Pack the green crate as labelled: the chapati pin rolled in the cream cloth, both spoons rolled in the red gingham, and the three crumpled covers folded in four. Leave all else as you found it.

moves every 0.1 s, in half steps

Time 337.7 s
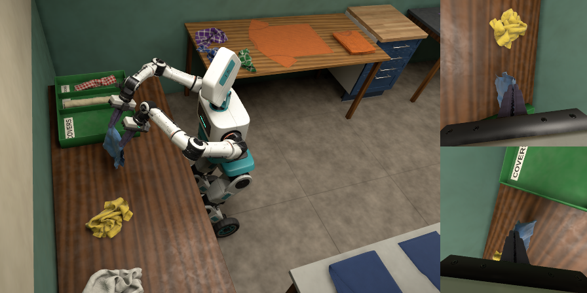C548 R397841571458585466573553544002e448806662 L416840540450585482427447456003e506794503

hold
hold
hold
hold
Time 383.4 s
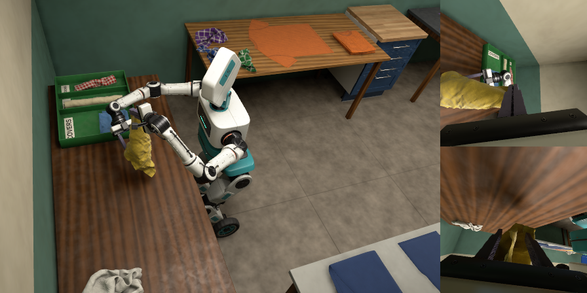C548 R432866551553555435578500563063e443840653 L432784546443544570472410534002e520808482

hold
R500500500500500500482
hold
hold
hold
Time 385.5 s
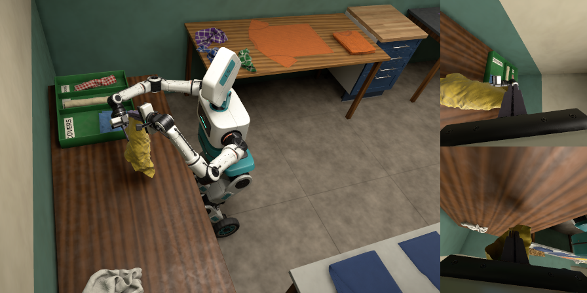C548 R427861558542560432582507557002e443836661 L430785542434545560466411530002e523807480

R471472540502512514500e504476549 L490502476499474498500
R471472540502512514500e506476548 L490504476498474499500
R471472540502512514500 L490502476498476499500
R471470540503512516500 L490502476499476498500
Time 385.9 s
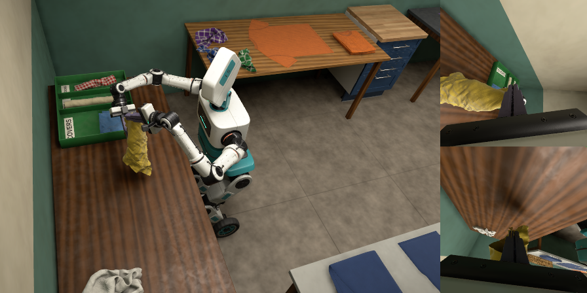C548 R421855568529565430586515549002e444831672 L428785536424547546460412524002e527805479

R468464533504512520500 L486508475499476498500
R464460526507512523500 L485510477499476496500
R463458522508512527500 L482512476499476496500e506482505
R463458524508514527500 L480510477497476497500
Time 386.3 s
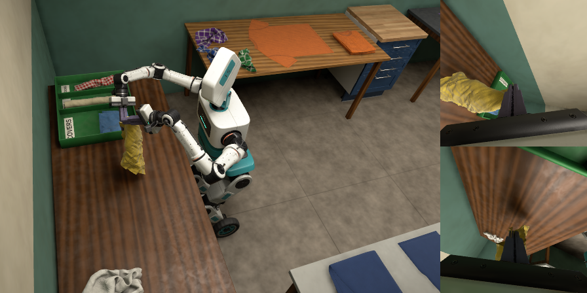C548 R413845574509572431586529542002e446824677 L424788531418549530454413516002e529802479

R462456526508514527500 L483510478499476496500
R461456524508514525500 L483510478499478496500
R463456524508514525500 L482512476499478496500
R464454526508512527500 L482512476499476496500
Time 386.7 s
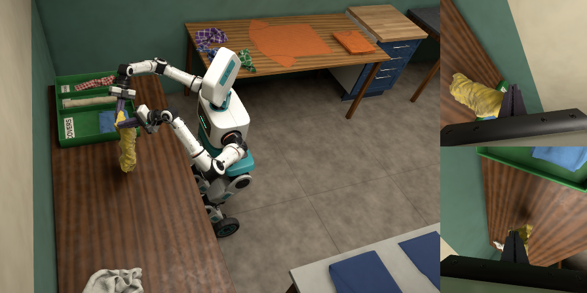C548 R404835579488576436583543536002e448817680 L420790526416552515449414509002e528799481

R462454526508512527500e510462505 L483510478499476496500
R463454524508514527500 L483510480499476496500
R464454513510516524500 L482514482499478496500
R466454504511518524500 L479514486501480496500
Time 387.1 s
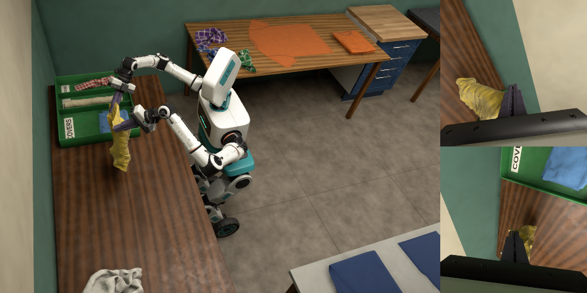C548 R396825583466576445577556530002e450809680 L416793522416554500446416500002e525796484

R468452499510520524500 L476516484501480496500
R468452499509518522500 L478516488501480496500
R469452501509518522500 L479516487501480496500
R469450501510518524500 L479516487500480494500e481484527
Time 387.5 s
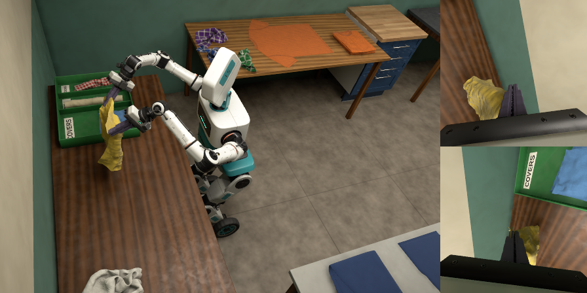C548 R389814584446572456570567524002e451802675 L411797518419558488443418491002e520794489

R469450501511518524500 L479516487501480496500e481484527
R469450501511520524500 L480514489501480496500
R469450501510520524500e513464469 L479516487501480496500
R471454502509518522500e514468471 L480514489501482496500
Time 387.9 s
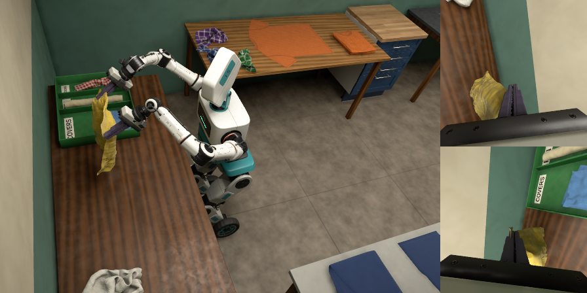C548 R382803584429564471560577521002e454794667 L406800516424561476442420482002e516791495

R482470501504510513500 L488508493501488496500
hold
R500500500
L502500499
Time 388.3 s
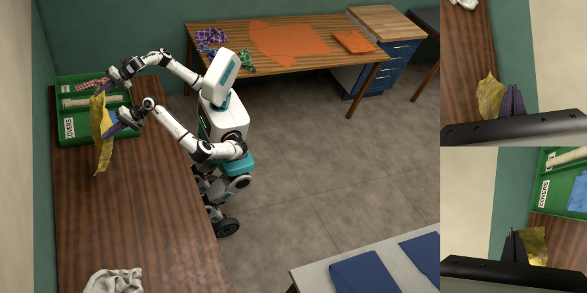C548 R381801584425561474558579520002e455792665 L405801515426562474442421479002e513791498

hold
hold
hold
hold
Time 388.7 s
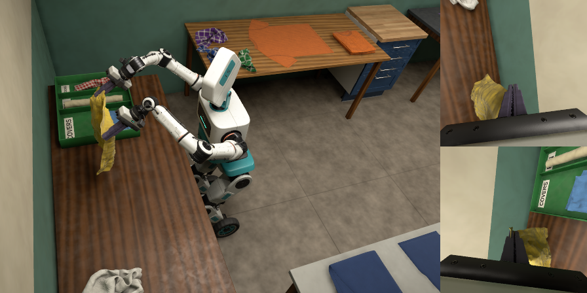C548 R381801584426562474558579520002e455792665 L405801515426562474442421479002e513791498

hold
hold
hold
hold
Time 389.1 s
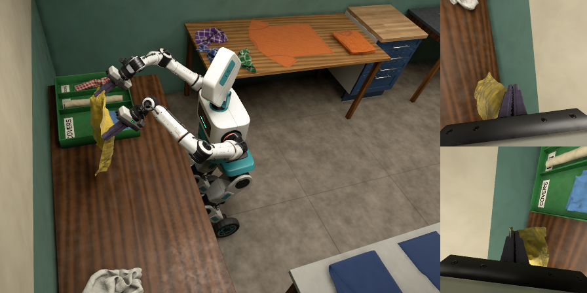C548 R381801584426562474558579520002e455792665 L405801515426562474442421479002e513791498

hold
hold
hold
hold
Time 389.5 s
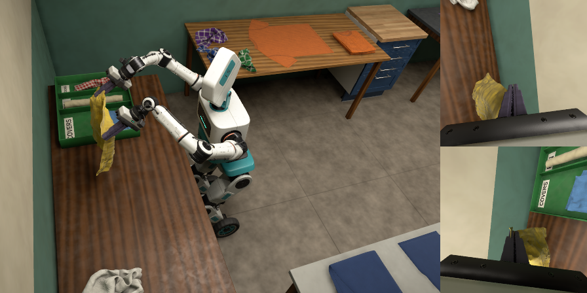C548 R381801584426562474558579520002e455792665 L405801515426562474442421479002e513791498

hold
hold
hold
hold
